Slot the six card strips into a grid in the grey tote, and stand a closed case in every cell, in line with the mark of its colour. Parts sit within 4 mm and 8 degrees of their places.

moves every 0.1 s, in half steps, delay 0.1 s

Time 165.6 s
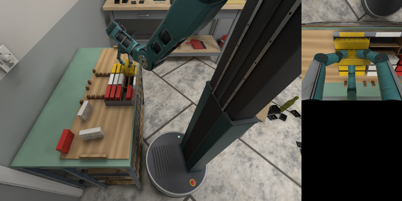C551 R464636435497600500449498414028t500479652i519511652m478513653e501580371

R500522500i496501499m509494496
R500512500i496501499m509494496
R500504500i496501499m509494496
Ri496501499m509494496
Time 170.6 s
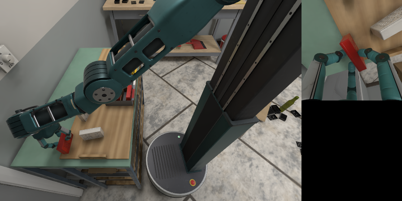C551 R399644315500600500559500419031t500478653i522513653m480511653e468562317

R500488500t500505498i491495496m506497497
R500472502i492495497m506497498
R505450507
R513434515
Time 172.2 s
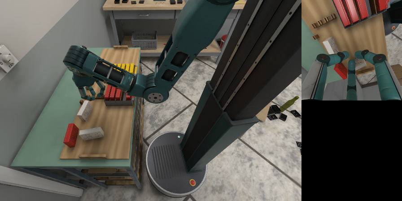C551 R435620356502600500560499420015t500484652i514508651m488507651e504590337

R487500485500500500500t500497500i502501501m497502501
R473498470t500492500i506504501m493504501
R458500455500498500500t500487500i511506500m489507500
R442504440t500484500i515508500m485509500
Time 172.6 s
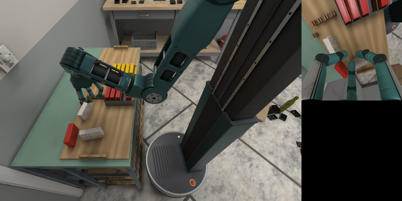C551 R433620353502600500560499420023t500480652i517510652m483510652e502589336

R427512423500498502500t500487500i512507500m488507500
R417522411500500502500
R418536409500502502500
R422546416502504502500
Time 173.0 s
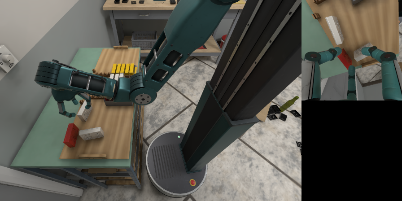C551 R418622338502600500561499420056t500463652i531518653m469518653e491583330

R439556435500504502500
R456560453499504504500
R476554475
R490542490
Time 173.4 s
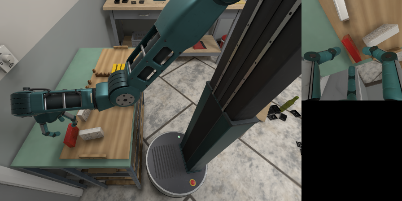C551 R404634323501600500558500419058t500462652i532519653m468519653e479574323

R498524498
hold
hold
hold
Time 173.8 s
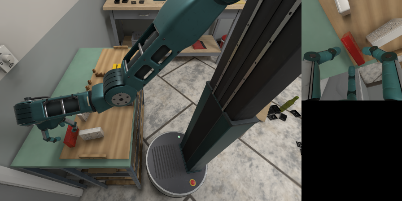C551 R403639322500600500558500419058t500462652i532519653m468519653e477573322

R502520502t500506500i495497500m505497500
R502536502t500511500i490494500m510494500
R502528502t500512500i489494500m511494500
Rt500512500i489494500m511494500
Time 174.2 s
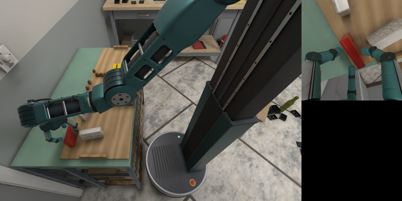C551 R404643322500600500558500419049t500467653i528516653m472516653e477572322

R500500502500500500500t500502499i497498499m503498499
Rt500504498i494497497m506497497
hold
R500498500t500505499i493496498m506497498
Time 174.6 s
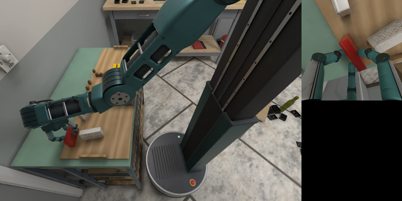C551 R403645322500600500558500419033t500476652i522513653m479512652e476572322

R500486500
R500472500
R498450500
R504432503i493496497
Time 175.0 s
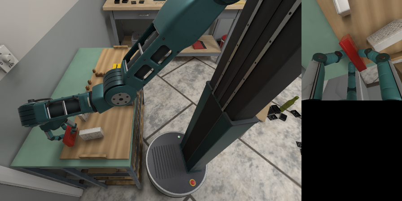C551 R403642322500600500558500419029t500478652i522513653m482511651e477573322

R522422523
R545424549500498498500
R565442574500496498500
R577460586
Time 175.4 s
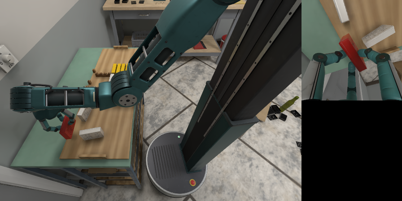C551 R408626327500600500559500419029t500478652i522513653m482511651e483578325

R584478592501498496500
R584486593
R584492593501502496500
R584494592500504498500
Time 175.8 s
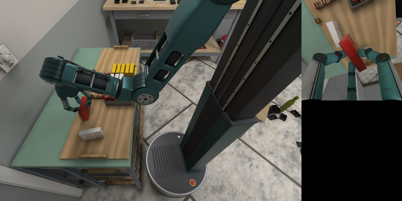C551 R425620346501600500560500420029t500478652i522513653m482511651e496586334

R584498592500506498500
R584502593501508496500
R582508591501510496500
R579512586500512498500
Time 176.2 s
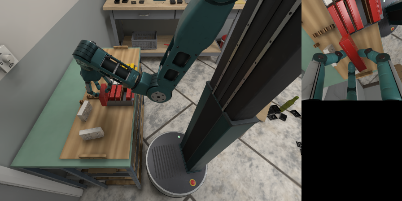C551 R443619365502600500557499418029t500478652i522513653m482511651e509591339

R565516574502510498500
R550518556502508498500
R532520535502506498500
R517518518
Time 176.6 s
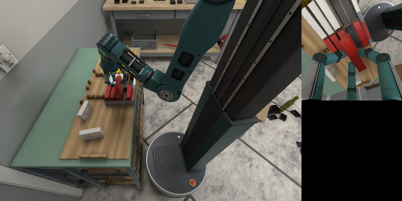C551 R457622381503600500550498414029t500478652i522513653m482511651e519593341

R507510507
hold
hold
hold
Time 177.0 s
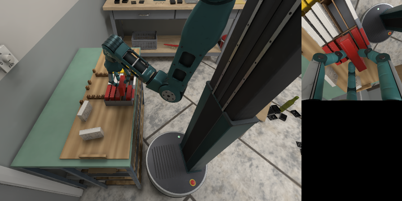C551 R460625384503600500549499413029t500478652i522513653m482511651e521593341

R498510500498502500500
R498522500498502498500
R498528500
R498532500
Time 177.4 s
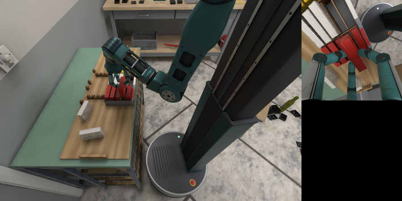C551 R460628384504600500548497413029t500478652i522513653m482511651e520593341

R500532500
R500528500
R500528500
R500530500
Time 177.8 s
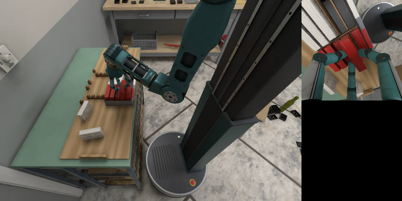C551 R459634384504600500548497413029t500478652i522513653m482511651e522594340

R500528500
R500524500
R500514500
hold
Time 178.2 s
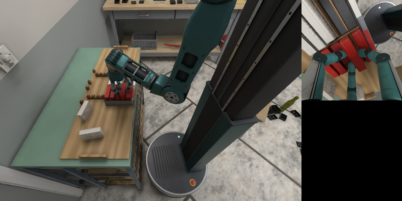C551 R459640384504600500548498413029t500479651i522513653m482511651e523594340

R502502498
R502502498498500500500
hold
hold
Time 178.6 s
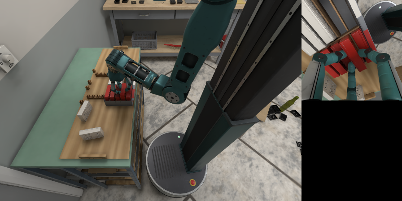C551 R459640384504600499548498413029t500479651i522513653m482511651e524594340

R500502500t500501500m503498499
R498500500t500497500i497499498m499501500
Rt500490501i505503499m491505501
R498498500t500485501i510506500m487508501
R500490500t500485501i511506500m486508501
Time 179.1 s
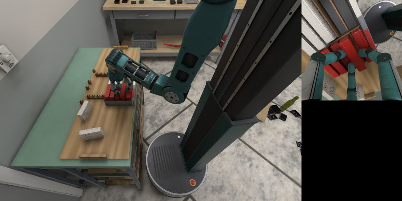C551 R459640384504600499548497413036t500474652i524514652m478513652e523594340

R498478498t500488500i507504500
R492470488500496500500t500496500i503502500m496502500
R485470471500488500500t500501500
R471482441500476500500t500502500
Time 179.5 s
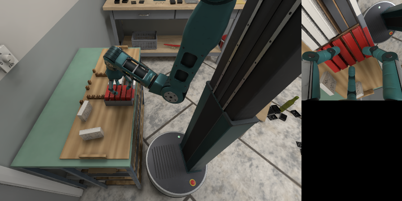C551 R458635382504600499550497414061t500460652i532519652m467519653e522594340

R457494416500468502500
R448500400500462502500
R445502394499460504500
R443504391497460504500
